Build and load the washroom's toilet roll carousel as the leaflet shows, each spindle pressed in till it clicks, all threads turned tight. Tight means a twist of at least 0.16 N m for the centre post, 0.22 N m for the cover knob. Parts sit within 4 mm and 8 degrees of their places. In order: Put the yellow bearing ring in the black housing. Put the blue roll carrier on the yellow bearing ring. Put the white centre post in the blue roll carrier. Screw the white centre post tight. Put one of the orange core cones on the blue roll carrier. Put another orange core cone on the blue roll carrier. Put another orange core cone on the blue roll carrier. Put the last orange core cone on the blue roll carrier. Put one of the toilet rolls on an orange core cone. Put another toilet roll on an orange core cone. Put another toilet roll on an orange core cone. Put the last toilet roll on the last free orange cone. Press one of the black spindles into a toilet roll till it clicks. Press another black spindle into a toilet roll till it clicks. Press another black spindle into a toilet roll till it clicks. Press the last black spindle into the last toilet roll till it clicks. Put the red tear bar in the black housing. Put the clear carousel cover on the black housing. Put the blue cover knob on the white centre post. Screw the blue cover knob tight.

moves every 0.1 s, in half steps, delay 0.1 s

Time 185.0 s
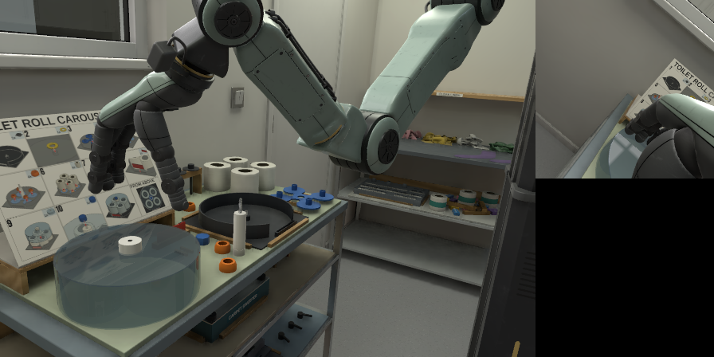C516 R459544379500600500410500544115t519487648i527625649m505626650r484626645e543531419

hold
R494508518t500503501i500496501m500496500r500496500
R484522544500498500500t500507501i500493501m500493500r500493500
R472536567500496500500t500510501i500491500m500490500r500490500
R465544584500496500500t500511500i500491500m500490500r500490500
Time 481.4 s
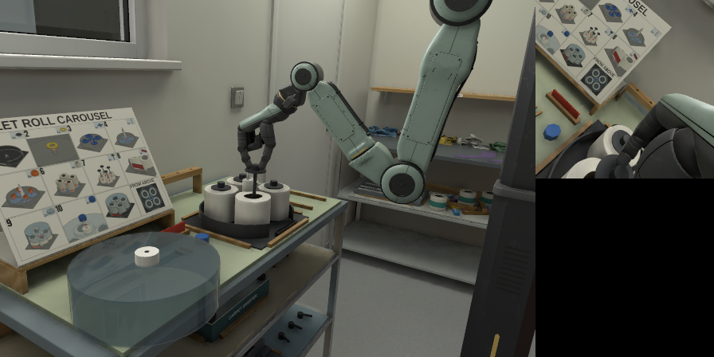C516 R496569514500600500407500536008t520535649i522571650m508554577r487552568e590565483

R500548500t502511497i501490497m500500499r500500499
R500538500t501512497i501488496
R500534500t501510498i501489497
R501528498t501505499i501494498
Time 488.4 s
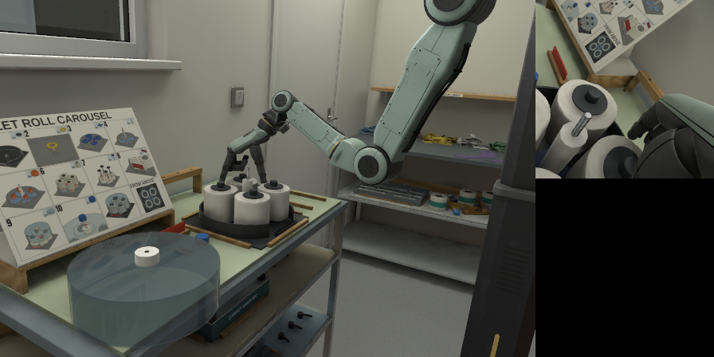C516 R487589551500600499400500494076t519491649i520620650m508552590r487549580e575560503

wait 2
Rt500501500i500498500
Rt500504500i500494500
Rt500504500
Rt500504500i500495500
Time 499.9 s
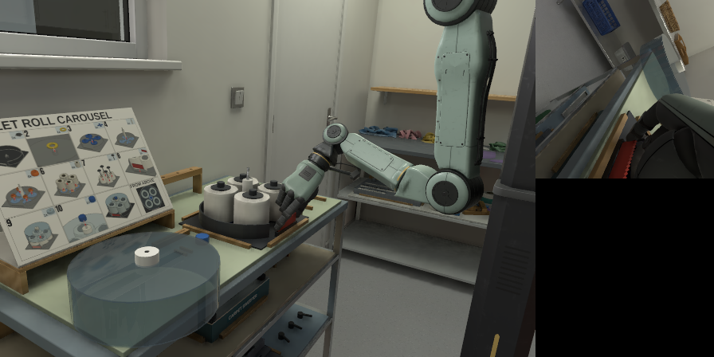C516 R521605514466591522448502415065t519500649i519613650m508553576r486551567e610565469

Rt500508501i500492501
Rt500499500i500499500m500499500
Ri500500499m500499500
Ri500501500
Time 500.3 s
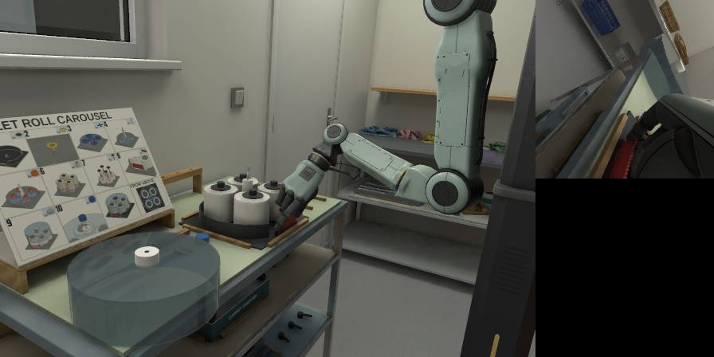C516 R521605514466591522448502415067t519498649i519614650m508553576r486551567e610565469

Rt500500501
Rt500499500i500501501
Rt500495500i500505500m500500501r500499501
Rt500491499i500508499m500499507r500498506
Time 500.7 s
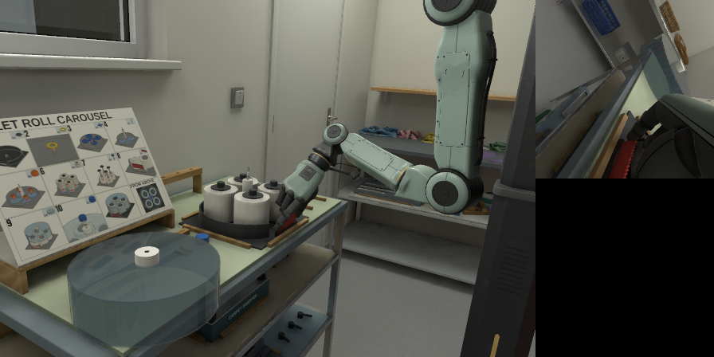C516 R521605514466591522448502415069t519497649i519616650m508553576r486551567e610565469

Rt501493499m500498509
Rm500499509r501499507
Rt501499500m500501506r501499506
Rm500501504r501499506
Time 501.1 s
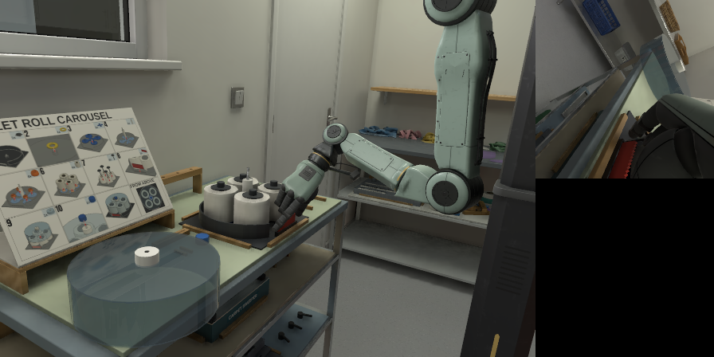C516 R521605514466591522448502415080t520489648i519624649m508551586r486549575e610565469

R500494500m500501503
R500482500r500500502
R500472500
R500466500
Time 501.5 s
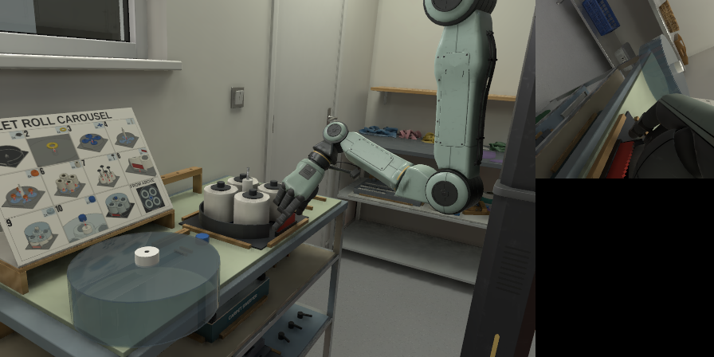C516 R521602514466591523448502415081t520488648i519624649m508553589r487548580e609565469

R500474500
hold
hold
hold
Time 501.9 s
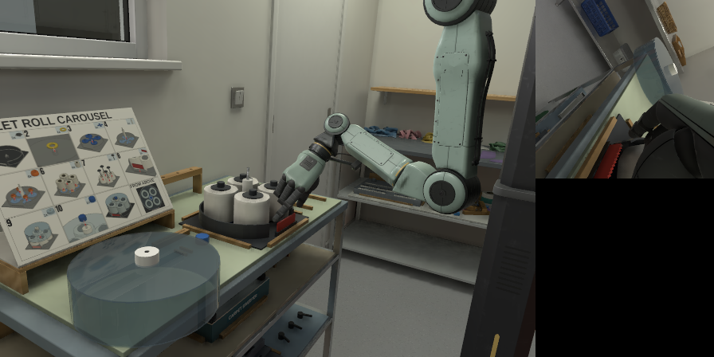C516 R521598514466591522448502415081t520488648i519624649m508553590r487548580e609565470

hold
hold
hold
hold
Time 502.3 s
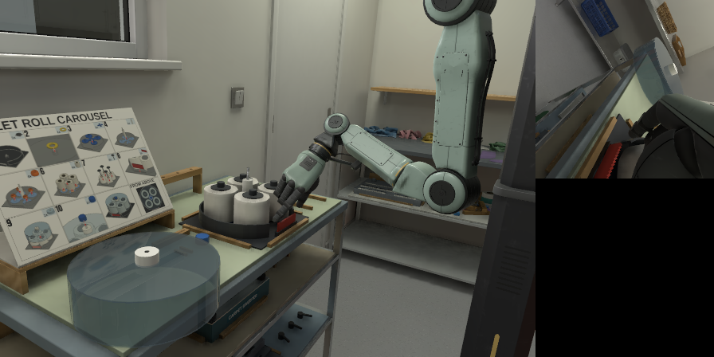C516 R521598514466591522448502415081t520488648i519624649m508553590r487548580e609565470

R497468501
R495436501498502499500t499503501i500497501
R484418504497506498500t499507501i500493501
R469410510494510494500t500510501i500490501
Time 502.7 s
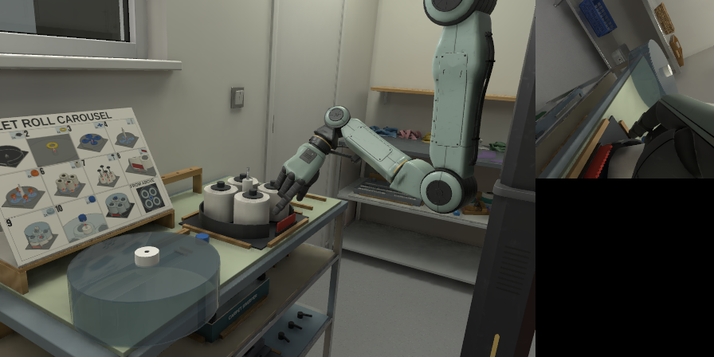C516 R520589515467592522447501415079t519489648i519622649m508553590r487548580e605566474

R446420517492516490500t500510500i500490500
R425434521487522486500i500490500
R412444523486524485500t500505499i500490500
R408452527485526486500t500504499i500490500
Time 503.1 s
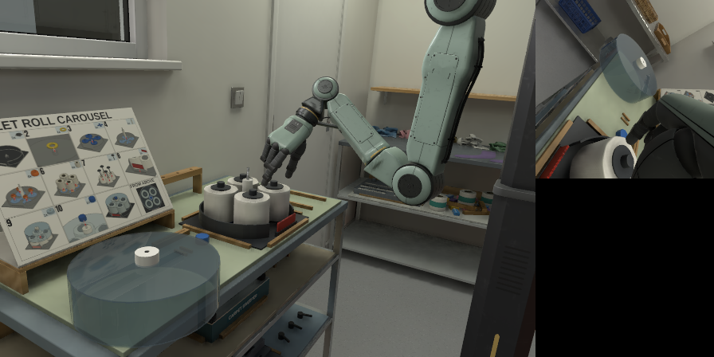C516 R510573518476595520437500422061t519501650i519609650m508553590r487548580e592565486

R409458528482528487500t500507500i500490500
R410462526482528487500t500509500i500489500
R410476526484528488500t500509500i500489500
R412498527484526491500t500509500i500489500
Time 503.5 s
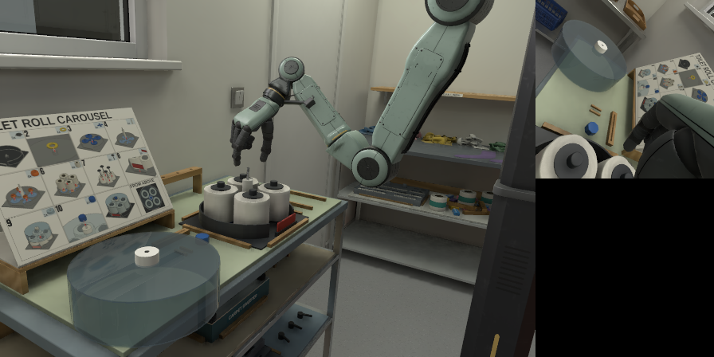C516 R487563524492599510421500439045t519510649i519594650m508553590r487548580e566557503

R429532523486522492500t500509500i501489500
R450558517490516494500t500509500i500494500
R473564510496510500500t500510500i500496500
R491554504499504502500t500511500
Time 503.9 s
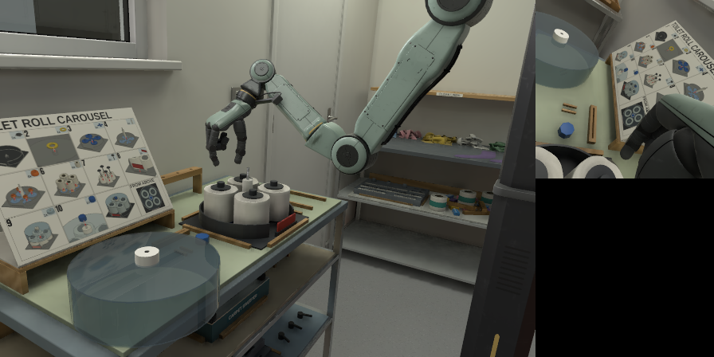C516 R473571528501600500413500451029t519521649i520583650m508553590r487548580e560554505

R500534500t500502499i500496499
Rt501506498i502491498m500500498r500500498
Rt500503500i500500499m499500500r499500500
Rt500505500i500498500
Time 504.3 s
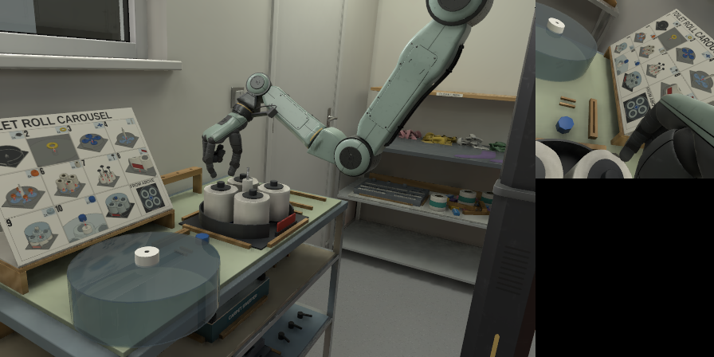C516 R472576528500600500412500452017t520529648i521577649m508553588r487548579e562555504

R502504501t501509499i501493499m500500497r500500498
R500516500t501516496i502485496r501500496
R500528500t500498501i499505501m500500501r501500501
R500530500r500500503
